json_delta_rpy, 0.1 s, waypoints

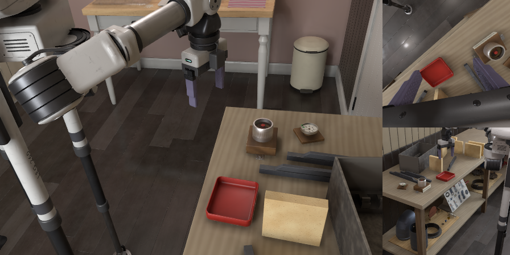R 582 -54 1045, 0 0 -100, 61 79 0, 92. Base. Camera 609 -795 1489, -8 80 -59, 100 5 -7

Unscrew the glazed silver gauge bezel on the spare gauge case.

{"arm": {"position": {"x": 40.2, "y": 24.3, "z": -32.7}, "rotation": {"roll": 0.2, "pitch": -0.5, "yaw": -39.8}, "grip": 0.68}, "base": {"forward": 0.5, "left": 0.0, "turn_left": 0.0}}
